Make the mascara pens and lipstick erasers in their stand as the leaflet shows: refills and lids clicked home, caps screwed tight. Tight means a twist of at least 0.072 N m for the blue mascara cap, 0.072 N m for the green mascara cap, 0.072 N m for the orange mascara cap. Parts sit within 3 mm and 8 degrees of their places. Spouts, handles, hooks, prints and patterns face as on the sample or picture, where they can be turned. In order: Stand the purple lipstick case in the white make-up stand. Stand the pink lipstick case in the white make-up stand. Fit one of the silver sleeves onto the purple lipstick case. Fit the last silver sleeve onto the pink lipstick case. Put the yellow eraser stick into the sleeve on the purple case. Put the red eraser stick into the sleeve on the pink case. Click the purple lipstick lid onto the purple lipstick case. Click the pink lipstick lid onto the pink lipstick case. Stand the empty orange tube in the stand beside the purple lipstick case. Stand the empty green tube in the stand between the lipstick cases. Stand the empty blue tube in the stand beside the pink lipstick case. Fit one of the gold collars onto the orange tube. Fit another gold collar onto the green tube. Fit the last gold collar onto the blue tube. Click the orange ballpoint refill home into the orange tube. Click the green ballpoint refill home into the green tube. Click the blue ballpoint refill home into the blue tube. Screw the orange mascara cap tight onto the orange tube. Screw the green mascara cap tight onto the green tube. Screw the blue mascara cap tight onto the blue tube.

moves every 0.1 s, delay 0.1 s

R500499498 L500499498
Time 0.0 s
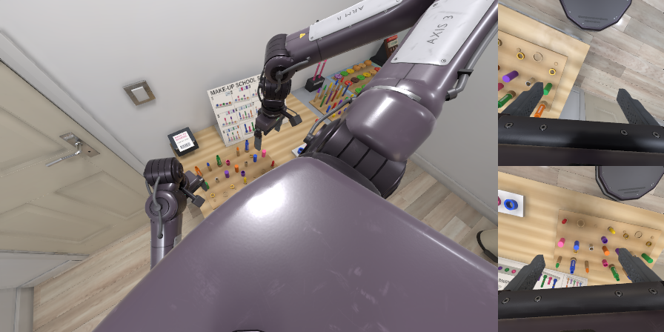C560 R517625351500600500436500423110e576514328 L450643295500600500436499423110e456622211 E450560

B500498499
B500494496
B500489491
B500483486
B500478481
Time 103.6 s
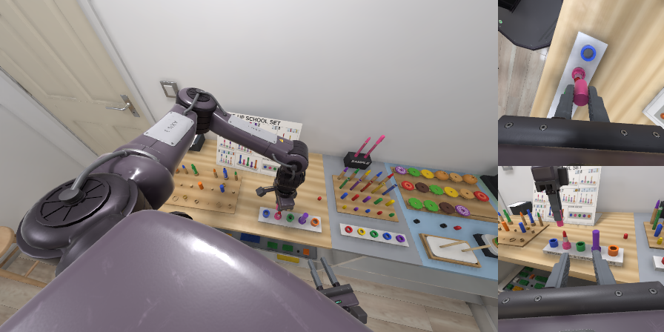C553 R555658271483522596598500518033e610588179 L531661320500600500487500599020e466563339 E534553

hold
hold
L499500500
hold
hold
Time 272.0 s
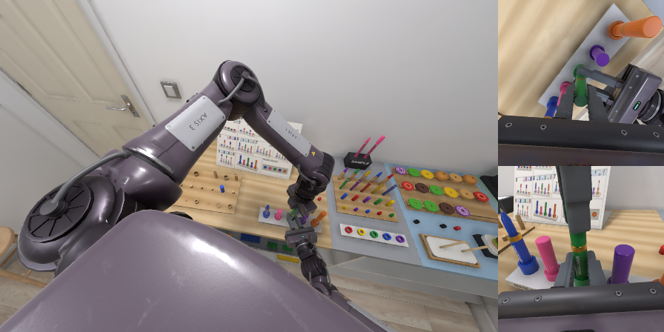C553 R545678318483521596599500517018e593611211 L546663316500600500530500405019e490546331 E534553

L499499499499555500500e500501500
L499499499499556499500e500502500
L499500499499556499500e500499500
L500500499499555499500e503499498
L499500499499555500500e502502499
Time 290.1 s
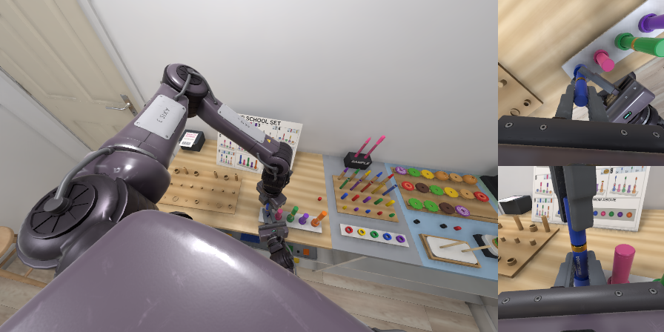C553 R519677323483522596599500517018e578620217 L519663321500600501553500415019e462551340 E534553

L500500499499555500500e502501500
Re502500501 L500500499499555500500e499503500
L499500498500555499500e500503501
L500500498500555499500e502501500
L500500498499555500500e502502500
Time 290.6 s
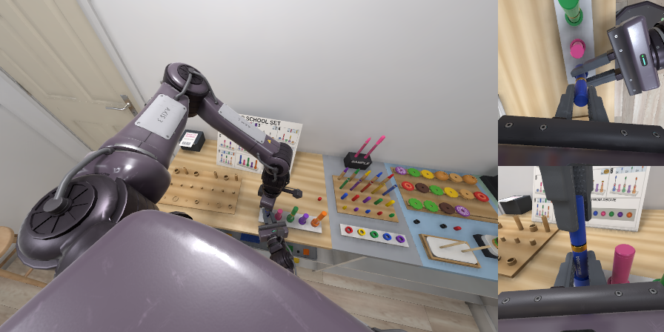C553 R519678323483522596599500517018e578620217 L519663321500600501454501411019e462551339 E534553

L500500498499556500500e502501500
L500500498499552500513
L499500498500532500500
L499500498500511500500
hold
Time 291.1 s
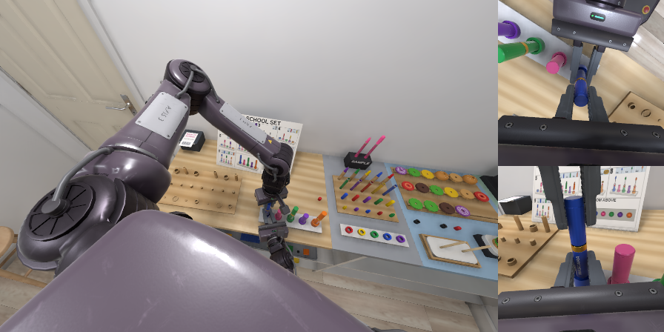C553 R519677323483521596599500517018e578619217 L519663321500600501404500472023e463549339 E534553

hold
hold
hold
hold
L500499499500477500500
L500499499500454500500
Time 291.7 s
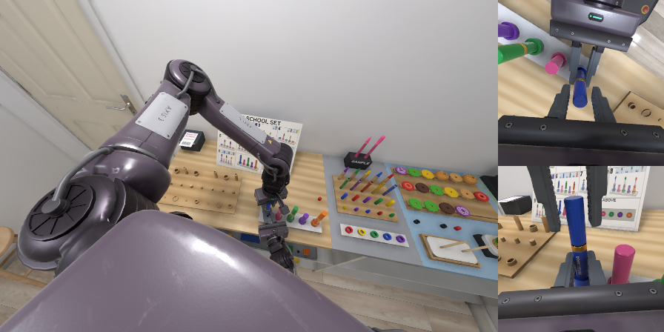C553 R519677323483522596599500517018e578619217 L519663321500600500404500472032e463549339 E534553

L500499499500445501500
L500499499500445501500
L500500499501445500500
L500500499501445500500
L500499499500445501500e495509500
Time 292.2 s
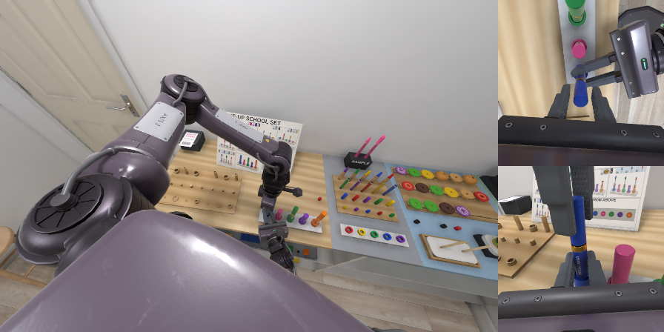C553 R519677323483522596599500517018e578619217 L519663321500600500479500402032e459556340 E534553

L500499499500445501500
L500499499500445501500
L500500498500445501500
L500499499501445500500
L500499499501445500500e496507499
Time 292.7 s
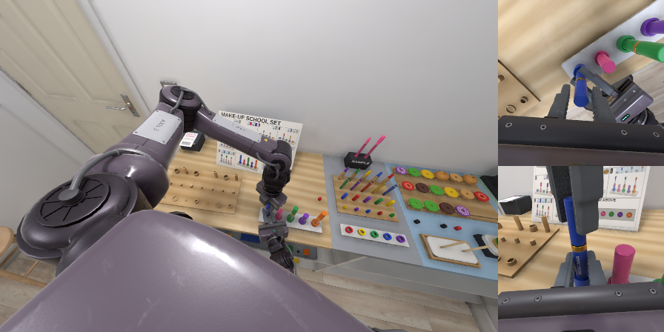C553 R519677323483522596599500517018e578619217 L520663321500600500574500432032e456562339 E534553

L500499499500445501500
L500500499500445501500
L500500498500445501500
L500499498500445501500
L500499499501445501500e502500500
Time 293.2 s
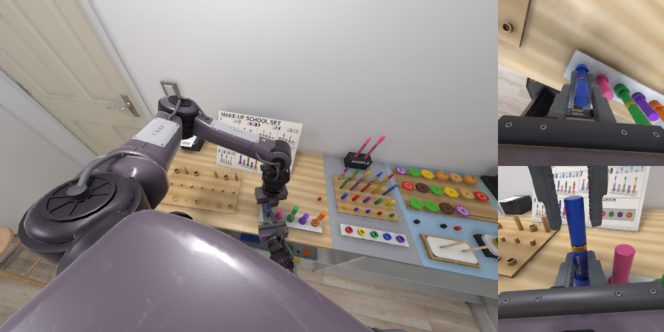C553 R519677323483522596599500517018e578619217 L520663321500600500595500530032e453568338 E534553

L500500499501445501500e503496501
L501499499500445500500e501500500
L500499498500445500500e501500500
L499499499500445501500
L500499499500449501500e501501500
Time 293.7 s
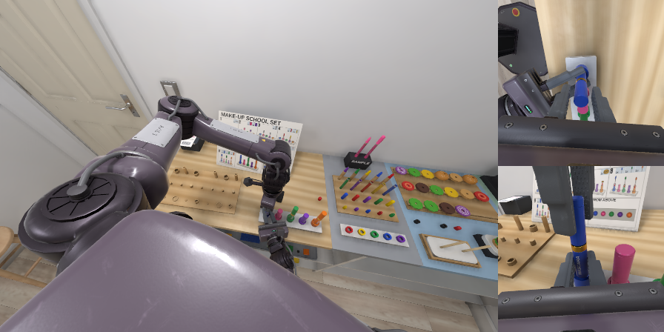C553 R519677323483522596599500517018e578619217 L519663321500600500532500595032e453568338 E534553

L500500499500468500500
L501499498500489500500
L500499498
L500499499500500500484
hold
hold
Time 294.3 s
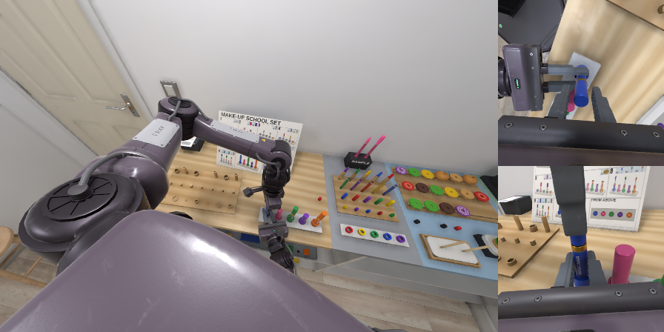C553 R519677323483522596599500517018e578619217 L520663321500600500483500599032e453568338 E534553

hold
hold
hold
L500499499501504500500
L500499499501523500496e504495501
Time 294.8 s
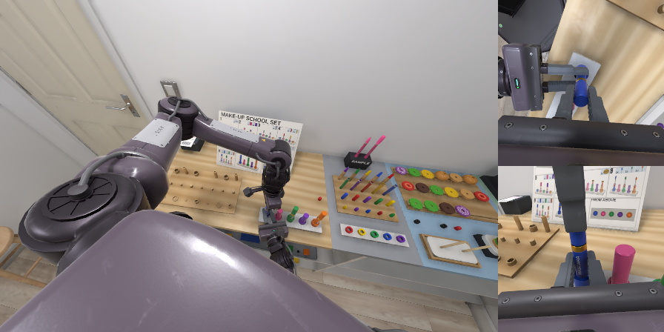C553 R519677323483522596599500517018e578619217 L520663321500600500483500599019e453568338 E534553

L500500498500544500500
L500500498500554500500e507490502
L500499499500555499500
L500499499500555499500
L500499498500555499500e506487502
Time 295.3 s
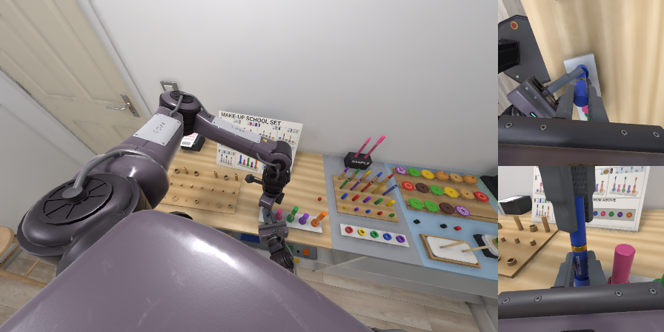C553 R519677323484522596599500517018e578619217 L519663321500600500556500583019e455564339 E534553

L500500498500555500500
L500499498500555500500
L500499498500555499500
L499499498499555499500
L499499499499555500500e509488500
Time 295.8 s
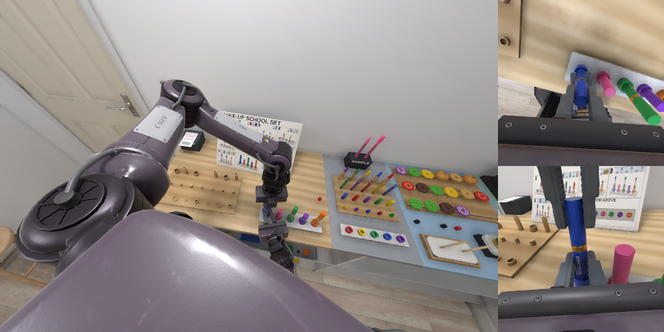C553 R519677323483522596599500517018e578619217 L519663321500600501600500493019e458558339 E534553

L500499499500555500500
L500500498500555499500
L500500498500555499500e509487500
L500499499500555500500
L500499499500555500500e504496500
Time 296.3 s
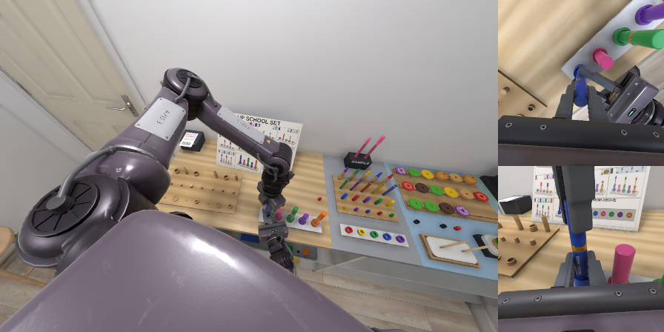C553 R519678323483522596599500517018e578620217 L519663321500600500554500416019e462552340 E534553

L500499499500555499500
L500499498499556499500e499502501
L500499498499556500500
Re500500501 L499500498499556500500e500502500
L500500498499556499500
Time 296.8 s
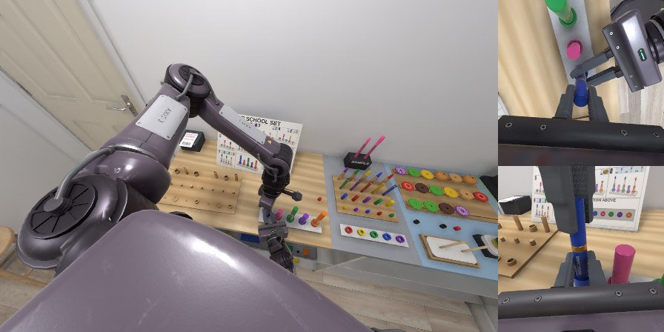C553 R519678323484522596599500516018e577620217 L519664321500600501445500416019e463550339 E534553

L499500499499552500500
R500499499 L499499499499532500500
L500499498500512500500
hold
hold
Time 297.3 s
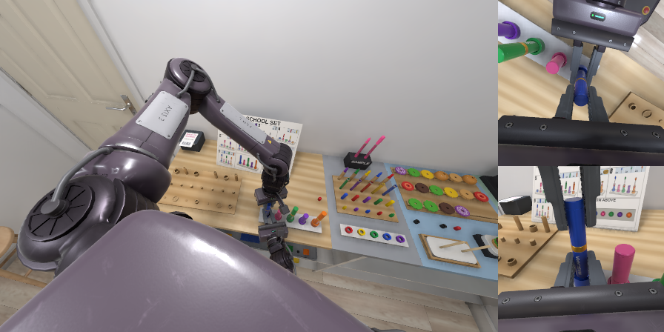C553 R519678323484522596599500517018e577620217 L520663321500600500404500472019e464548339 E534553

hold
hold
R500499499500499500516 L499500498500500500513
hold
hold
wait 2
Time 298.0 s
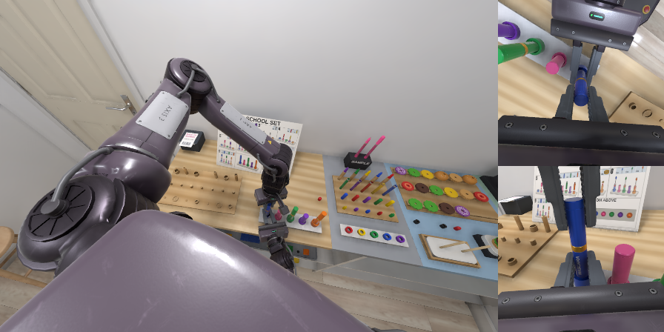C553 R519678323483521596598500517018e578620217 L520663321501600500404501472019e464548339 E534553

hold
R500499496 L501497500
R501498492 L501493500
R503496484 L500486499
R504493475 L499478498
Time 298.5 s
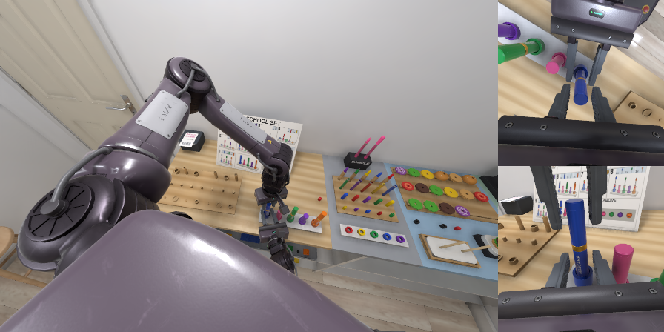C553 R519677321483522596598500517034e579619216 L520662321500600500404500473032e464547339 E534553

R505492468 L498471494500500500509
R505491466 L496465487
R505491468 L492465479
R504492472 L488470471
R503494479 L487480470
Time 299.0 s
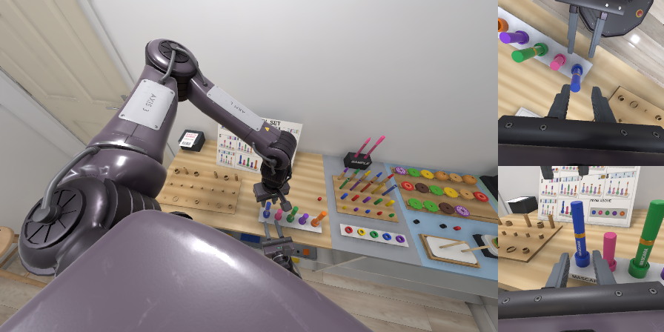C553 R522673306483522596598500517034e586617207 L517647316501600500404501473032e458539339 E534553

R502496487 L489490475500500501500
R500498493 L493499483
L497506491
L499507496
hold
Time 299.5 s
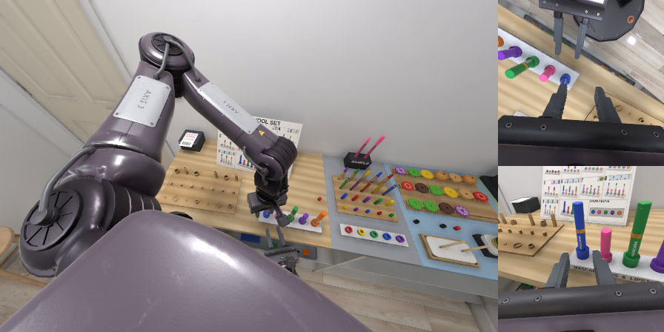C553 R523671300483522596598500518034e589615203 L513642306500600500404500473041e459537339 E534553

R500499499 L499500499
hold
hold
hold
hold
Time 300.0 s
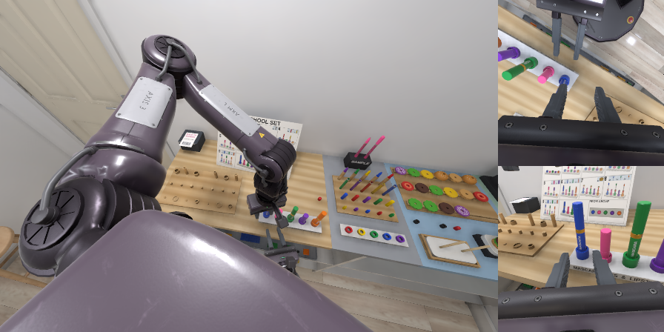C553 R523671300483522596598500517034e589615203 L513643305500600500404500473041e459538339 E534553

L500500500
hold
L499500499
hold
hold
hold
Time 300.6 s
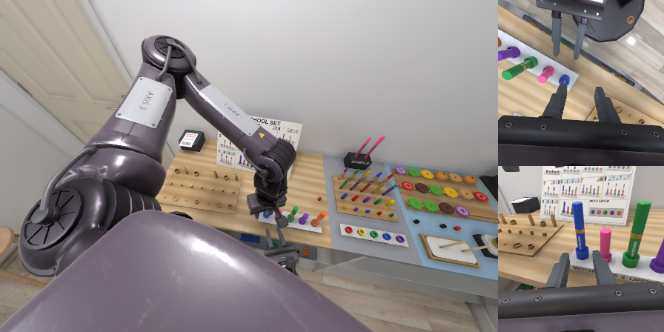C553 R523671300483522596598500517034e589615203 L513644305500600500404500472041e459538339 E534553

hold
hold
hold
hold
